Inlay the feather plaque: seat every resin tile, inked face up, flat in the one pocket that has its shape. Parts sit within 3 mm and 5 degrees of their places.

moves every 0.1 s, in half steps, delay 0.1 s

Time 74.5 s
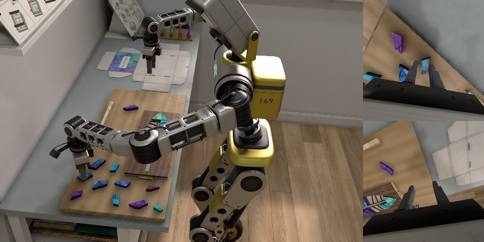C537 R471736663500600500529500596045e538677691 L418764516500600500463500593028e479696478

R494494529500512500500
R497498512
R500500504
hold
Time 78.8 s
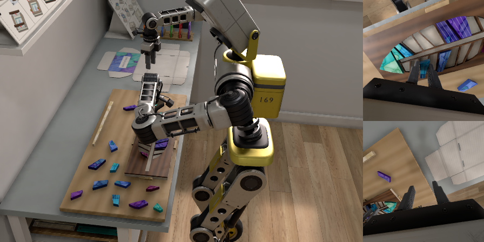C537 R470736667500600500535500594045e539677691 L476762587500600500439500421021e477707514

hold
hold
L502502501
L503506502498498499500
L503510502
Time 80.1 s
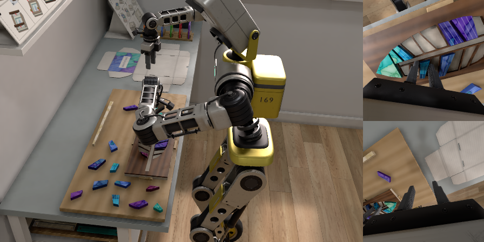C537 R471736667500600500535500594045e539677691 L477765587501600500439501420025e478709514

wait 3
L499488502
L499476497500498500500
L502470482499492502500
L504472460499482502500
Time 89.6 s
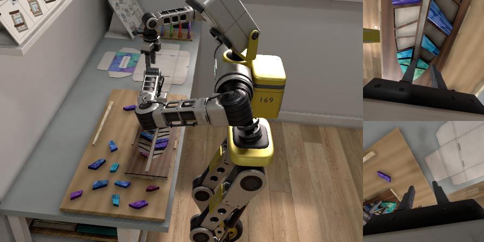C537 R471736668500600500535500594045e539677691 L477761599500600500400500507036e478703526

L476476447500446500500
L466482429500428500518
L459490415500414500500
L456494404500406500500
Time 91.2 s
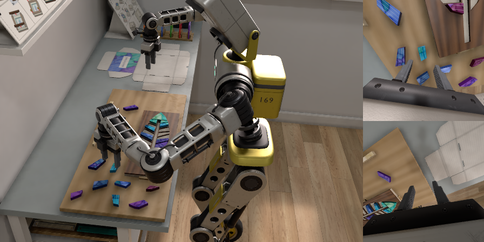C537 R471736667500600500535500594045e539677691 L441758521500600501587500451054e489706467

L468514430497430501500
L476516447497446501500
L485520467500466500500
L490518482500480500500
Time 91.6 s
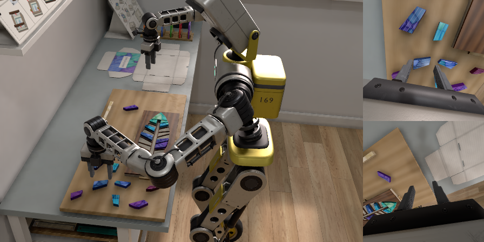C537 R470736667500600500535500594045e539677691 L435761509500600500600500491054e491707464

L495516492
L499512497
L500510500
L500506500
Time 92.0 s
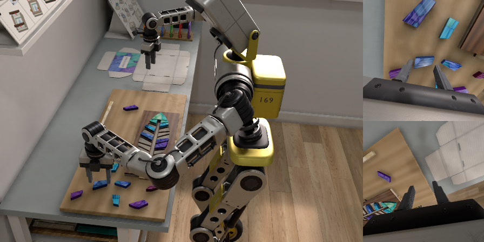C537 R471736667500600500535500594045e539677691 L435764508500600500600500495054e492707464

hold
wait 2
L500508500
L500516500
L500518500
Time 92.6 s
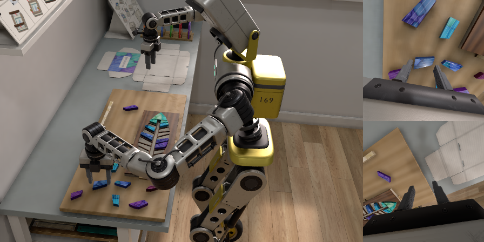C537 R471736667500600500535500594045e539677691 L435765508500600500600500495054e492708464

L500514500
L502510501
L502506501
hold
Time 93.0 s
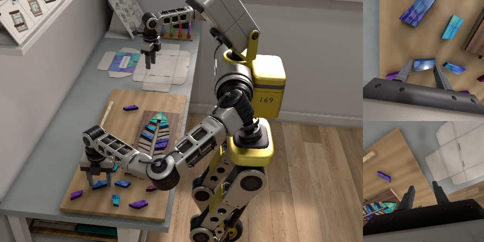C537 R470736667500600500535500594045e539677691 L435768508500600500600500495054e492709464

hold
L500500500500500500491
hold
L500500500500500500497
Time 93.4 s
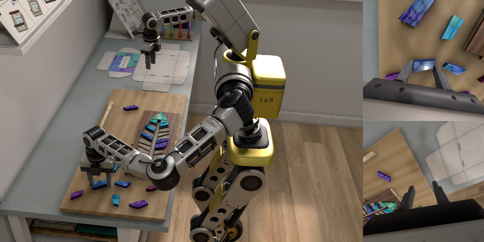C537 R470736667500600500535500594045e539677691 L435768508500600500600500495047e492709464

hold
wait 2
L500484500
L501468503500502500500
L507460511502514501500
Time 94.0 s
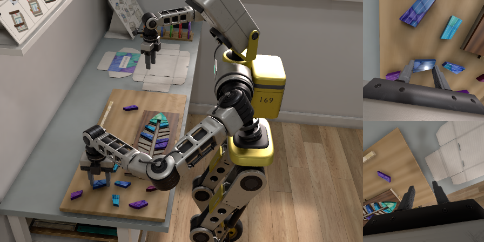C537 R470736667500600500535500594045e539677691 L435765509500600500600500494047e492708464

L517462522500530500500
L531470538500552500500
L543478553500570500500
L551486562500584500500
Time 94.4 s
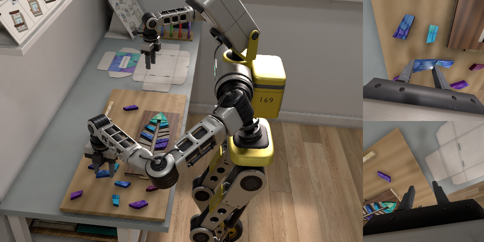C537 R470736667500600500535500594045e539677691 L441758516499600500591501459047e491706464

L556490568501594498500
L559496572499598497500
L559500572500598500500
L559500572500598500500
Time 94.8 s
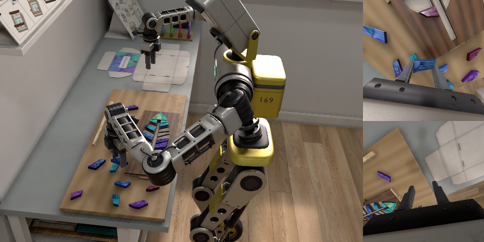C537 R470736667500600500535500594045e539677691 L453757531500600500543500410047e488706468

L559500572501598498500
L558500574501598498500
L559500572500596500500
L557500571500596500500
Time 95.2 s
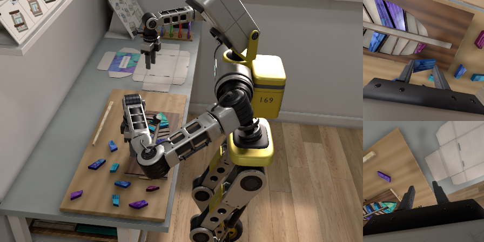C537 R470736667500600500535500594045e539677691 L466757547500600500472500404047e483707477

L557500571501598498500
L559500572501598498500
L559502572500596500500
L555504567500592500500
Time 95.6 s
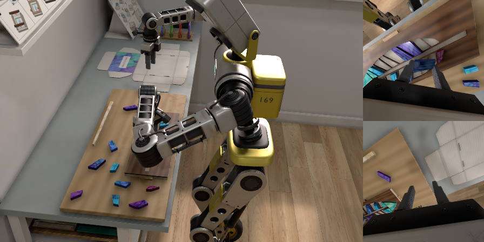C537 R470736667500600500535500594045e539677691 L478757562500600500415500447047e478707490

L549506561500584500500
L539506550501568498500
L532508539501552498500
L520510524500534500500
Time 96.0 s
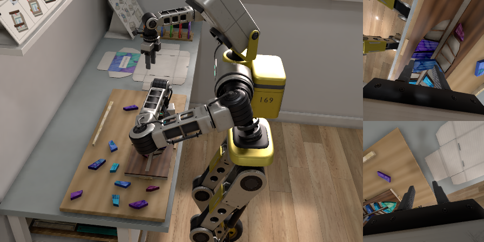C537 R470736667500600500535500594045e539677691 L487759573500600500400500496047e476706501

L510510514500520500500
L503508507
L503508502
L502506501
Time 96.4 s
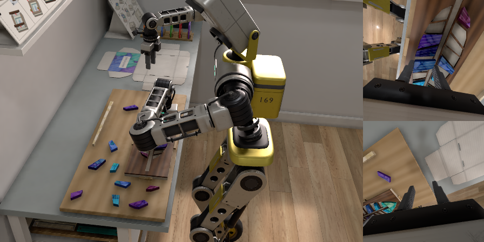C537 R470736667500600500535500594045e539677691 L489761575500600500400500505047e476706504

hold
hold
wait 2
L500504500
L501508498
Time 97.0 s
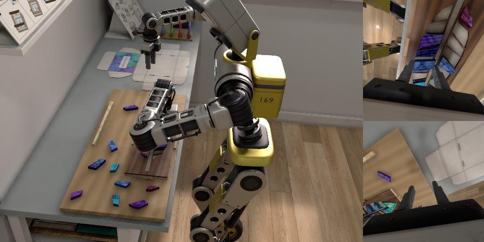C537 R471736667500600500535500594045e539677691 L489761575500600500400500505047e477707504

L501512498
L500512500
L500512500
L502510501
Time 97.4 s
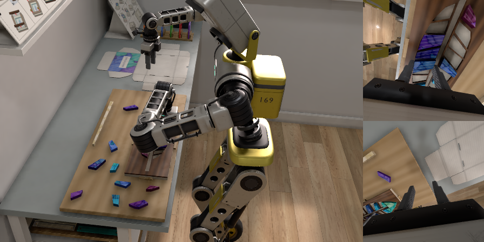C537 R470736667500600500535500594045e539677691 L489764575500600500400500505047e477708504

L500508500
L500506500
L500504500500500500504
hold
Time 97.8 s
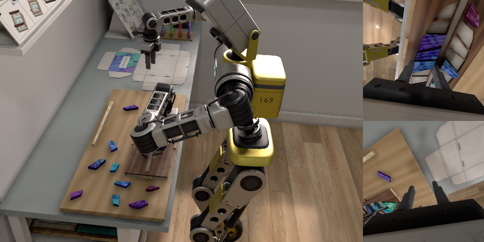C537 R471736667500600500535500594045e539677691 L489765575500600500400500505051e477709503

hold
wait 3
L500488500
L498476499500498500500
L485470490500490500500
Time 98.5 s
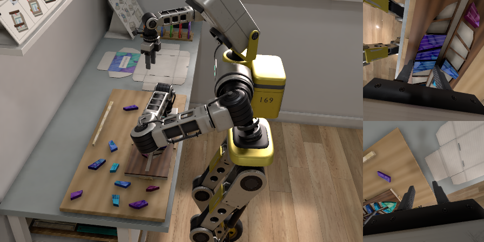C537 R470736667500600500535500594045e539677691 L489764575500600500400500505051e477708503

L468472480500480500500
L448476463500466500500
L431482452500452500510
L414488442500442500500
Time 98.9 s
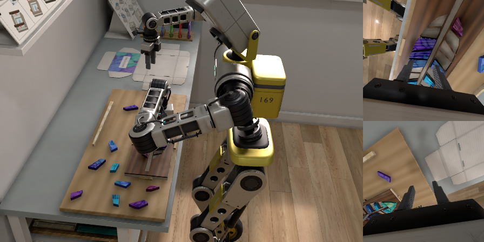C537 R471736667500600500535500594045e539677691 L481758569500600500401500486052e477705495

L405494436500438500500
L403498432500436500500
L403500432499434502500
L402500434499434502500
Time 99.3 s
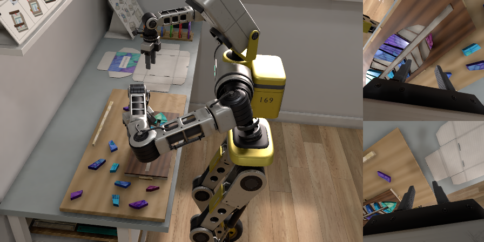C537 R470736667500600500535500594045e539677691 L461757556500600500418501443061e479703484

L404502435499436502500
L410506437500440500500
L417510441500444500500
L433514453499454502500
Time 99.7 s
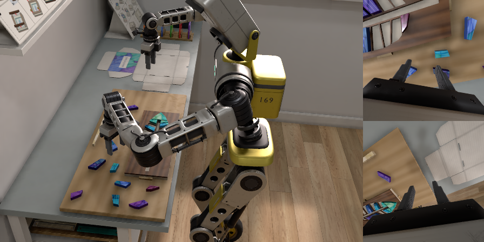C537 R471736667500600500535500594045e539677691 L441758542501600500453501412061e480702481

L448518465499466502500
L468518480499478502500
L481518488499488502500
L492516495
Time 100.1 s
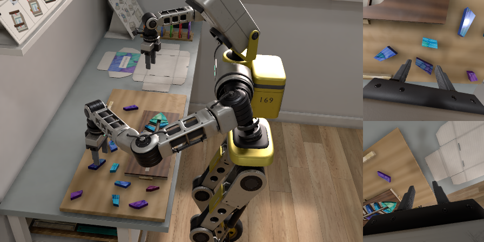C537 R470736667500600500535500594045e539677691 L431761535500600500474500403061e479702482

L497514498500498500500
L500510500
hold
L500502500
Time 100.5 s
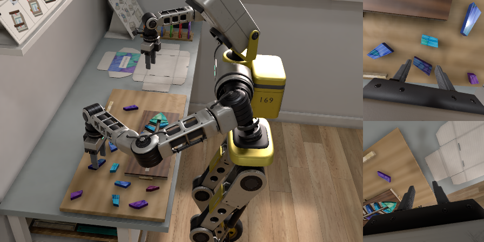C537 R470736667500600500535500594045e539677691 L430764535500600500476500403061e480703482

hold
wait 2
L500508500
L499516502
L499518502
